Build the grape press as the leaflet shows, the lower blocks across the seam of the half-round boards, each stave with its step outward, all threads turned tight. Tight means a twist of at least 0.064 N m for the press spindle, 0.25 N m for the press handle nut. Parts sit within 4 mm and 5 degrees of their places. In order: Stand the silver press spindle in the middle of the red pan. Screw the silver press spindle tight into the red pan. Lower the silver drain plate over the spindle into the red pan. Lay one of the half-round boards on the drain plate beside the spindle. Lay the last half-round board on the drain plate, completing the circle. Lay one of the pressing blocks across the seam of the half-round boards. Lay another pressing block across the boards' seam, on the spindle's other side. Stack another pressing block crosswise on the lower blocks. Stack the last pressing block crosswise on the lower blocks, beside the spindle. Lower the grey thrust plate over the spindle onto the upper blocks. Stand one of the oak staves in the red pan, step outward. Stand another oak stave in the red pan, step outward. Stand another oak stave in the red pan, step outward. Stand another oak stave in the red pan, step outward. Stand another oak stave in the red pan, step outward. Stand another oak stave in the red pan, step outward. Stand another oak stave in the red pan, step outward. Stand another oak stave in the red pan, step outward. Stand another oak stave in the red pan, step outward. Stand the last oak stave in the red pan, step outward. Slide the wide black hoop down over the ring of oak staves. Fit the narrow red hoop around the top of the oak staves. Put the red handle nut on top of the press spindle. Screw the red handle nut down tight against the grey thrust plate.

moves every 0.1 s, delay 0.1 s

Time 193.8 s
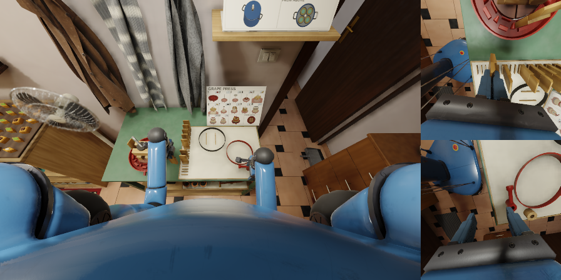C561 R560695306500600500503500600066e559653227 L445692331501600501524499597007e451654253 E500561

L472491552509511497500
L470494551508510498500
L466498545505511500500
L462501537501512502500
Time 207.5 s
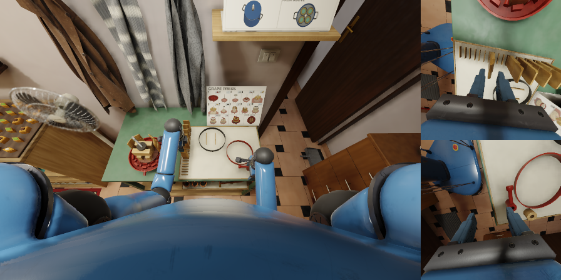C561 R560695305500600500503500600066e559653227 L463697343500600500500500600026e454653265 E500561

L500521500
L500513500
hold
hold
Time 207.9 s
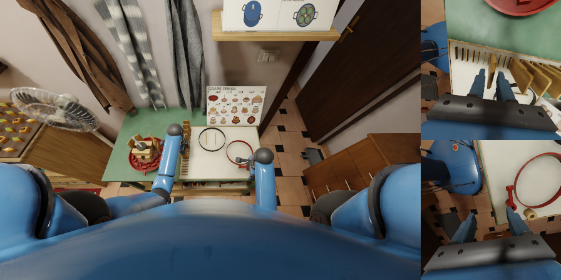C561 R560695305500600500503500600066e559653227 L463705343501600500499500600026e454653264 E500561

L500499499500500500473
hold
hold
hold
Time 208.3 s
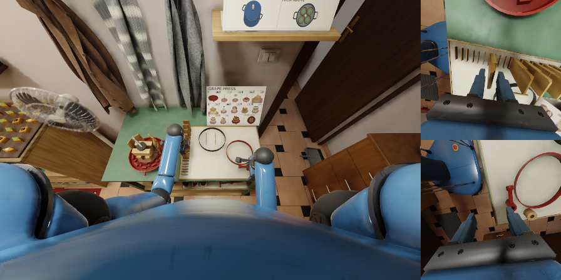C561 R560695305500600500503500600066e559653227 L463705343501600500499500600026e453653264 E500561

hold
hold
hold
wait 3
L499489500
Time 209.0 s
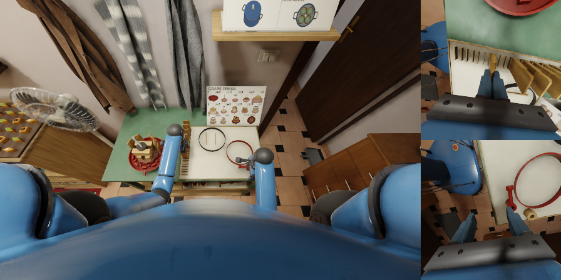C561 R560695305500600500503500600066e559653227 L463705343501600500499500600007e453653264 E500561

L496479502
L482477512501500500500
L466479522502500500500
L457480528503500499500
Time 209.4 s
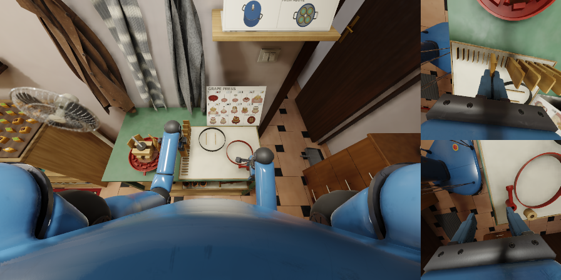C561 R560695306500600500503500600066e559653227 L459698345501600501499499600007e453652266 E500561

L453482531504500498500
L451483532505500498500
L451485532506500499500
L450488531507499501500
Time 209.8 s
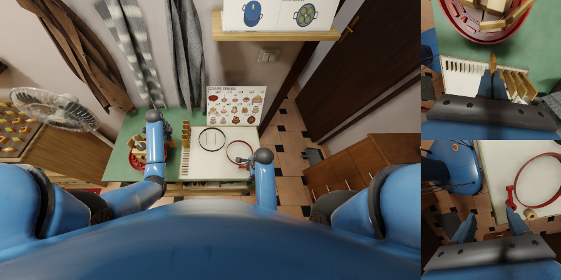C561 R560695305500600500503500600066e559653227 L439690358504600506499494600007e447649277 E500561

L449493529506498503500
L448498522503499504500
L449501513500500503500
L457504502495501502500
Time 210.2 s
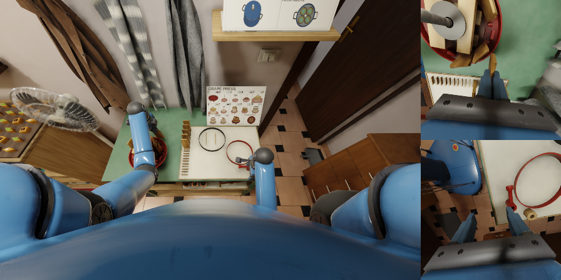C561 R560695305500600500503500600066e559653227 L416687371502599514498486599007e439643287 E500561

L468506492492503501500
L479507489492503501500
L487507490493503500500
L493504494495502500500
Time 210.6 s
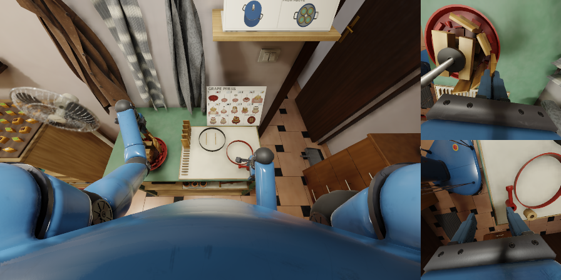C561 R560695305500600500503500600066e559653227 L401690369500600504501496600007e432639293 E500561

L498501497
hold
hold
hold
L502501500501500500500
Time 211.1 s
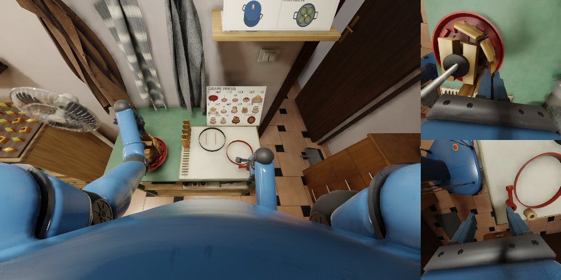C561 R560695305500600500503500600066e559653227 L399691367500600500503500600007e431638294 E500561

L503502500
L502503500501499500500
L501504500
L500505499
